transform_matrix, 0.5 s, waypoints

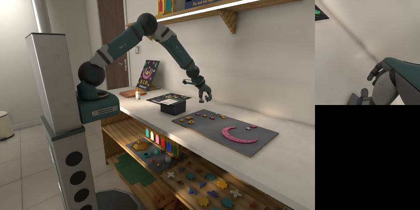R 685 -189 46, -1 -13 -99, 99 -14 0, 14, tips 17 27 107, 17 67 108, 6 44 74. Base. Camera -206 -765 379, 61 72 -32, 76 -65 -2
matrix: 0.135 0.991 -0.015 0.685 0.982 -0.135 -0.129 -0.189 -0.129 0.003 -0.992 0.046; gripper: 0.014; thumb: 0.017 0.027 0.107; index: 0.017 0.067 0.108; middle: 0.006 0.044 0.074
base: 0.000 0.000 0.000

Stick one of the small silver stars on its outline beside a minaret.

matrix: 0.306 0.951 -0.037 0.643 0.944 -0.308 -0.117 -0.290 -0.123 0.001 -0.992 0.030; middle: 0.007 0.044 0.074
